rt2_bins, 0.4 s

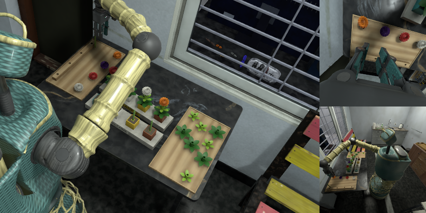R 816 164 202, -1 0 -100, -100 4 1, 30. Base. Camera -382 -664 1428, 60 20 -77, 48 -86 15

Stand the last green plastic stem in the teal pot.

0 167 169 103 128 128 128 186 128 128 128
